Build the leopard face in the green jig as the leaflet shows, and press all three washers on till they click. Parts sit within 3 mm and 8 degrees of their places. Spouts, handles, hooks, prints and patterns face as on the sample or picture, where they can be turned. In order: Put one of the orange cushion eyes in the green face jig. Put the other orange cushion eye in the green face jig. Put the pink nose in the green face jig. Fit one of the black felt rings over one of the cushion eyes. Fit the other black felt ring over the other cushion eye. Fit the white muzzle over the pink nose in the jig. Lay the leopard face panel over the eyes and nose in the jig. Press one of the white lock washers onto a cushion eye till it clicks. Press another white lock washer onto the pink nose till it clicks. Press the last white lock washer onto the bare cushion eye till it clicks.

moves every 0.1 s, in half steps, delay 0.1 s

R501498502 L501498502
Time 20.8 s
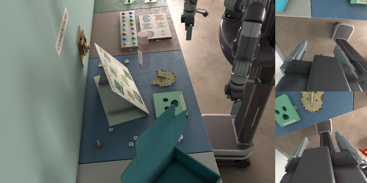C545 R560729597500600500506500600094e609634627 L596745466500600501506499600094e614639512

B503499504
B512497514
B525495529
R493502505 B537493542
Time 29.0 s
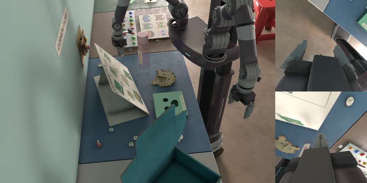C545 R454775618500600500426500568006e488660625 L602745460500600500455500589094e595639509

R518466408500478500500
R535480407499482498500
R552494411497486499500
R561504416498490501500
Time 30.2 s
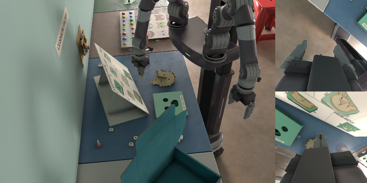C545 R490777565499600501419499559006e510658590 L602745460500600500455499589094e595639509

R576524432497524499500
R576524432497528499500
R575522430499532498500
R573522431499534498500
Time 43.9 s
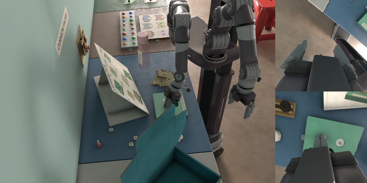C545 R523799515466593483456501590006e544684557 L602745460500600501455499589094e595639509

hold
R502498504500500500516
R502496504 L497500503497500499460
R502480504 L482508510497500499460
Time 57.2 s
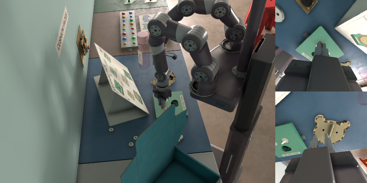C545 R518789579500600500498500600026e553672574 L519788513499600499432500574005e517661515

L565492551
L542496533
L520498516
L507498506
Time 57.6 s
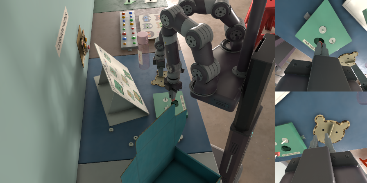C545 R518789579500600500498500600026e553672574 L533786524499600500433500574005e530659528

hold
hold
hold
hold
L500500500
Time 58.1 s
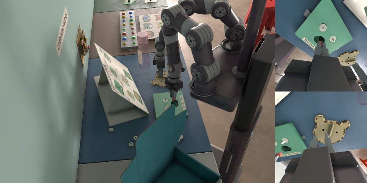C545 R518789579500600500498500600026e553672574 L533786525500600500433500574005e531659528

L499502498
hold
hold
hold
L503518501
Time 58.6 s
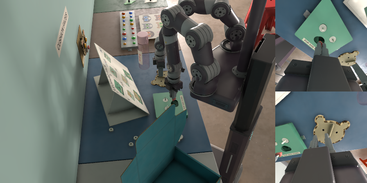C545 R518789579500600500498500600026e553672574 L533786524500600500433500574005e531660528

L503538501500498500500
L502544499
L502542499500498500500
L504534498
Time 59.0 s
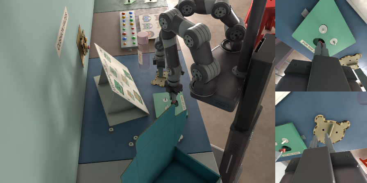C545 R518789579500600500498500600026e553672574 L533793525500600500433500574005e528667532

L504524498
L502518499
L502514499
hold
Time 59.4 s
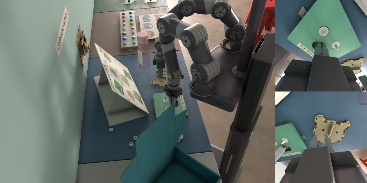C545 R518789579500600500498500600026e553672574 L533799525500600500432500573005e526674534

hold
L502500499
hold
L501498497500502500540
L500488496500512500540
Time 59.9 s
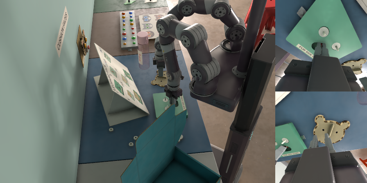C545 R518789579500600500498500600026e553672574 L533801525500600500432500573005e526675535

L498480490500526500540
L490474476500544500511
L481472460500560500500
L475478450501566502500
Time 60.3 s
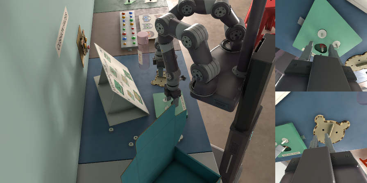C545 R518789579500600500498500600026e553672574 L531796521500600500453500588055e524671531

L474484443499566503500
L476492441498566501500
L474496442498566501500
L474500437498566501500
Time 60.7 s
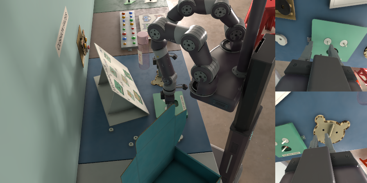C545 R518789579500600500498500600026e553672574 L526794508500600501502499600055e515668517

L473502435498568501500
L472504433497568503500
L472504432497566503500
L473504429498566501500
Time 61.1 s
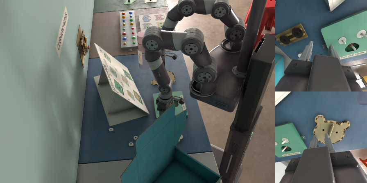C545 R518789579500600500498500600026e553672574 L519794494500600501552499586055e508669498

L472504427498566501500
L470504423496566502500
L473500420496568502500
L474496417498566501500
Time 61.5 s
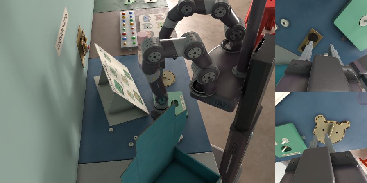C545 R518789579500600500498500600026e553672574 L513795478500600501587499550055e506669479

L475494419498562501500
L482494436496546502500
L489494457496530502500
L494494481498516501500
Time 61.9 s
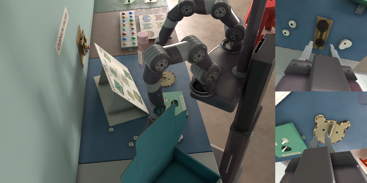C545 R518789579500600500498500600026e553672574 L509795462500600500599500511055e510668464

hold
hold
hold
L504514498
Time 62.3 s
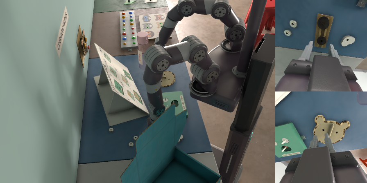C545 R518789579500600500498500600026e553672575 L508794461500600500600500507055e510667462

L504530500
L503536503
L503534503
L503526501
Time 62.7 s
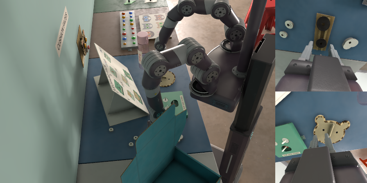C545 R518789579500600500498500600026e553672574 L508800461500600500600500507055e508673461

L504518500
L504512500
L503508501
L503504501
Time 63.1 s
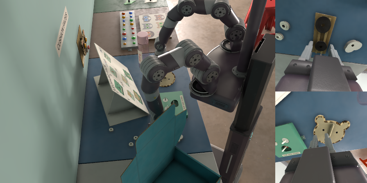C545 R518789579500600500498500600026e553672574 L508805461500600500600500507055e506678460

hold
hold
L503498501500500500482
hold
hold
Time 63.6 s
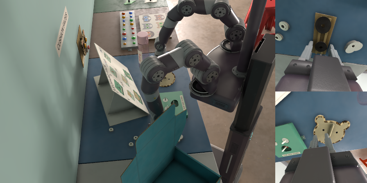C545 R518789579500600500498500600026e553672574 L508806461500600500600500507046e506679460

L502498499
L502494499
L503478501
L505460507
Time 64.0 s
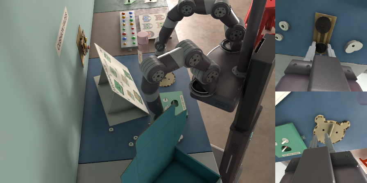C545 R518789579500600500498500600026e553672574 L508805461500600500600500507037e506678460

L510442528
L517434551
L525452576
L531474595
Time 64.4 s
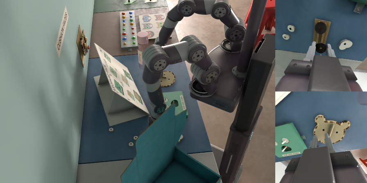C545 R518789579500600500498500600026e553672574 L510794467500600500600500507037e509667467

L533490601
L536498602
L535500605
L536498602
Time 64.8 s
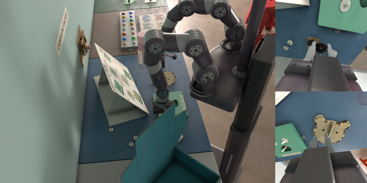C545 R518789579500600500498500600026e553672574 L516791488500600499600500507037e509664490

L535498600
L533500597
L525500572
L517498547
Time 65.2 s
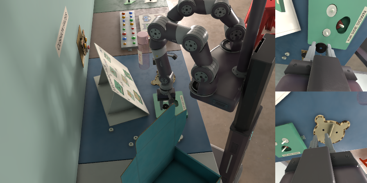C545 R518789579500600500498500600026e553672574 L522791507499600498600501507037e516665515

L509500522
L502500506
hold
hold
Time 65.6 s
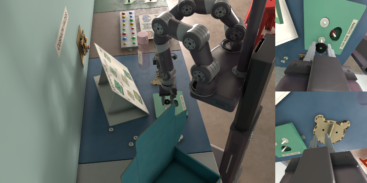C545 R518789579500600500498500600026e553672574 L524791516500600499600501507037e520664520

hold
L504518500
L504536500
L503532501
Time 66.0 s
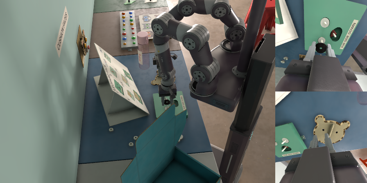C545 R518789579500600500498500600026e553672574 L524793516500600499600500507037e519666521

L503522501
L502518499
L502516499
L502514499
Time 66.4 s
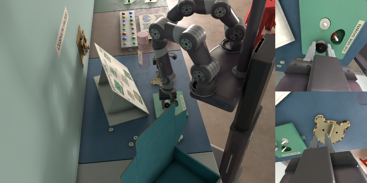C545 R518789579500600500498500600026e553672574 L524799516500600499600500507037e517673523

L503512501
hold
hold
L502498499
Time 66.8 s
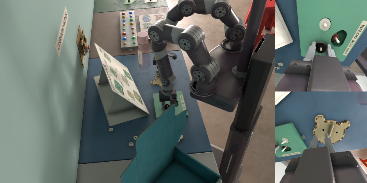C545 R518789579500600500498500600026e553672574 L524802516500600500600500507037e516676524

hold
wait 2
L502498499500498500512
hold
hold
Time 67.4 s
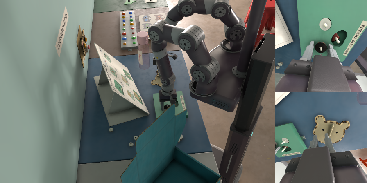C545 R518789579500600500498500600026e553672574 L524802516500600500600500508048e516676524

hold
L503488501
L503468501
L499452492500500500506
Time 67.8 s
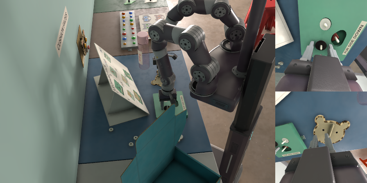C545 R518789579500600500498500600026e553672574 L524800516500600500600500508049e516675523

L492448480
L479456455
L464474424
L455488406
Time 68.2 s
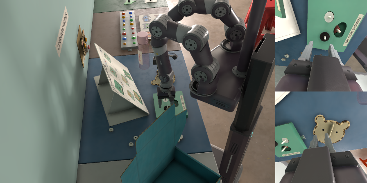C545 R518789579500600500498500600026e553672574 L521790509500600500600500508055e517664515

L452498399
L452506401
L456516404
L463520420
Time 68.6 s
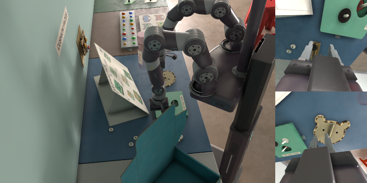C545 R518789579500600500498500600026e553672574 L512790490501600501600499508055e509663490

L474518443
L487512469
L495506489
hold
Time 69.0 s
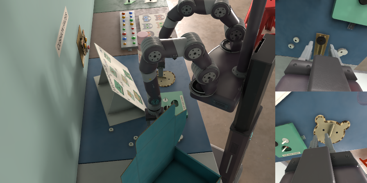C545 R518789579500600500498500600026e553672574 L505794477500600500600500508055e506667477

L503498501
hold
L504506500
L504522500
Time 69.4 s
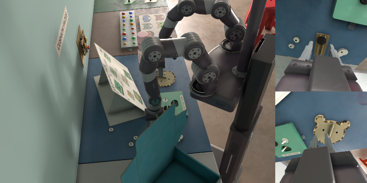C545 R518789579500600500498500600026e553672574 L505794477500600500600500508055e506667477

L503532501
L503534501
L503528503
L503520501
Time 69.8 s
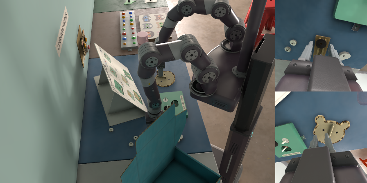C545 R518789579500600500498500600026e553672574 L506802477500600500600500508055e503674477

L504514500
L503512501
L503508501
hold
